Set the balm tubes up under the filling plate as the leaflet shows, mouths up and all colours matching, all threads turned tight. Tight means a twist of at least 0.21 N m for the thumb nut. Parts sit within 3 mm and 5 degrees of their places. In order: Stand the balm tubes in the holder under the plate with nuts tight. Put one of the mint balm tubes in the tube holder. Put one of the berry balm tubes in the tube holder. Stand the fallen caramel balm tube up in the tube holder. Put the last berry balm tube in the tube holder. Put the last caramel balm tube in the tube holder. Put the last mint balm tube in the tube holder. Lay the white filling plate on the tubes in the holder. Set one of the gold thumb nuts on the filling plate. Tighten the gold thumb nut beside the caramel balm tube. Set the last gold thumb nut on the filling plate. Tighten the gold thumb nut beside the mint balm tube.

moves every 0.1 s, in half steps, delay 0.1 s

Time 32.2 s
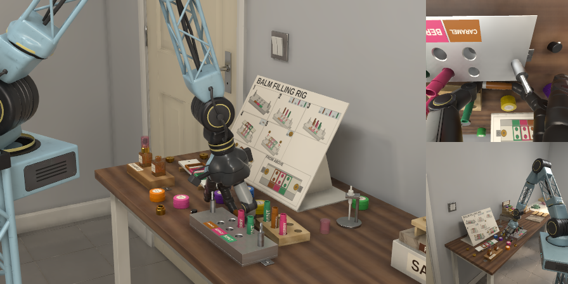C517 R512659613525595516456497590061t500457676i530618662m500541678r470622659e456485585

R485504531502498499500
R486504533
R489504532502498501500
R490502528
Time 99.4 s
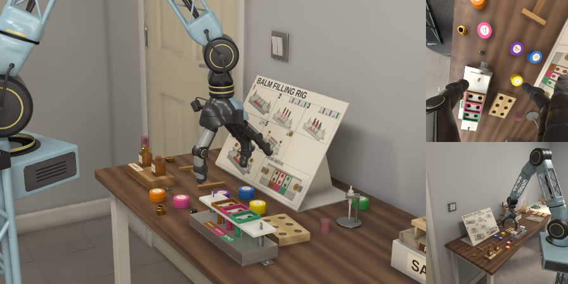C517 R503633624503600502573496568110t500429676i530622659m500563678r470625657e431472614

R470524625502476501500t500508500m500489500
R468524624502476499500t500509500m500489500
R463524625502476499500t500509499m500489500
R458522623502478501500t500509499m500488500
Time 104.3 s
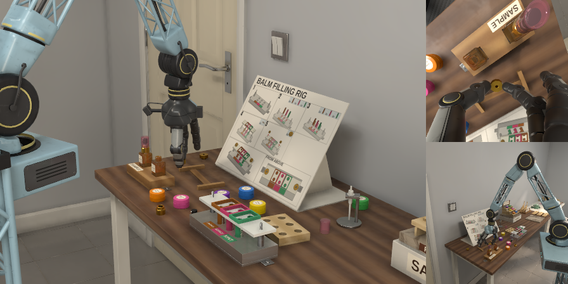C517 R476647683501600506514494599022t500475675i530596676m500521677r470598675e433479637

R530482396498478499500e504482437
R524486417498460501500
R520488431498450501500
R521488429500446500500
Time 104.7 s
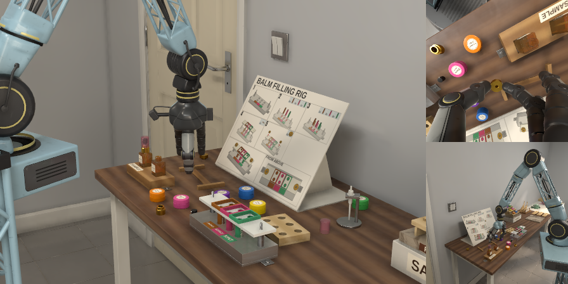C517 R482644661500600506497494600022t500475675i530595676m500521677r470596676e435475622

R521488429500444500500
R521488429500446500500
R521488429500444500500
R520488425500442500500
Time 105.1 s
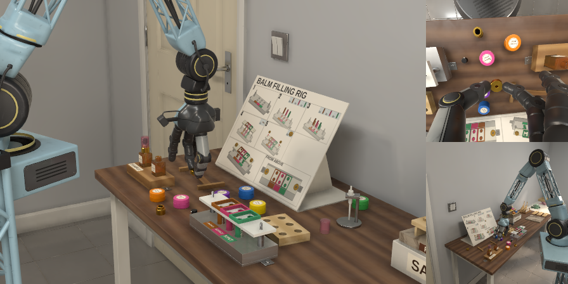C517 R487641643497600506453493588022t500475675i530595676m500521677r470596676e437474605

R522488423500440500500
R523486421500438500500
R524486417500436500500
R524486417500436500500
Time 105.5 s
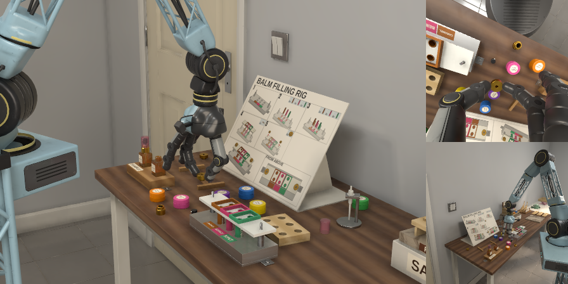C517 R491638626494600504418493557022t500475675i530595676m500521677r470596676e438473591

R523488421500440500500
R516492440498454499500
R509500463498472499500
R504504485500486500500
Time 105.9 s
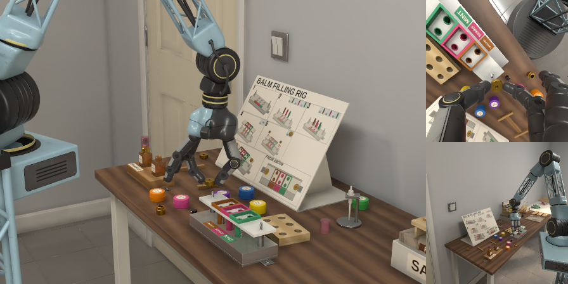C517 R495636612493600502403492523022t500475675i530595676m500521677r470596676e437474584

hold
hold
R499500502498502499500
hold
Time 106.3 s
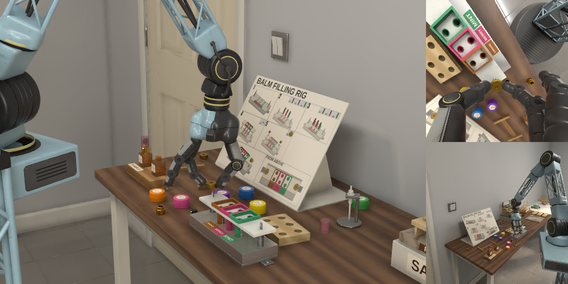C517 R496636610493600502402492517022t500475675i530595676m500521677r470596676e438474582

R502500501
R504504501
R506508502
R504508501
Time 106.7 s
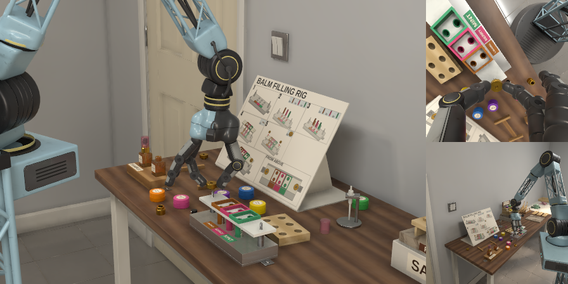C517 R496637610493600501402493518022t500475675i530595676m500521677r470596676e438474583

hold
R500504500
R500508500
R501508498
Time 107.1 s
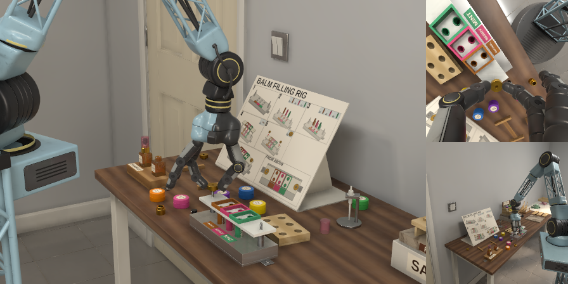C517 R497638610493600501402493518022t500475675i530595676m500521677r470596676e440475583

R501504498
R500502500
hold
hold
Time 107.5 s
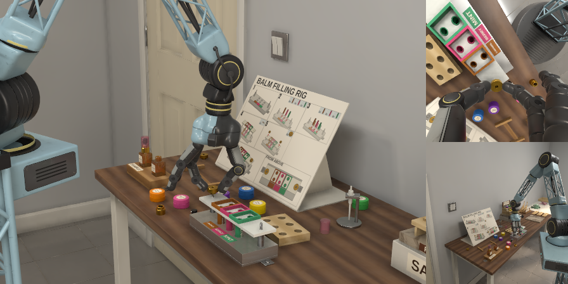C517 R497640610493600501402493518022t500475675i530595676m500521677r470596676e441476583

hold
R500504500
R500508500
R500508500
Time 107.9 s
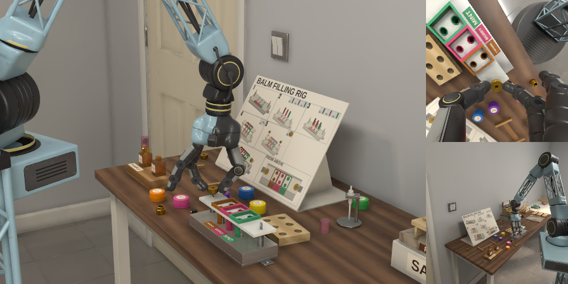C517 R497640610493600501402493518022t500475675i530595676m500521677r470596676e442476583

R500504500501502498500
R500502500501516498500
R500502500500536500500
R500502500500560500500
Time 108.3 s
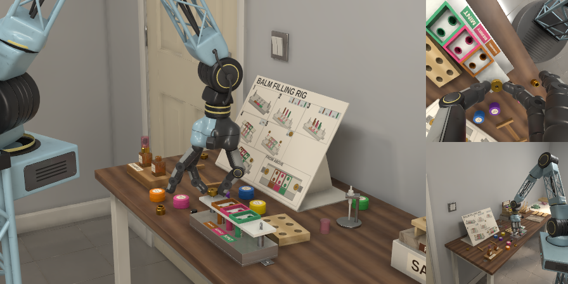C517 R497641610494600502403493523022t500476675i530595676m500521677r470596676e442476583

R500502500502580501500
R500500500502596501500
R500502500500604500500
R499502502500604500500
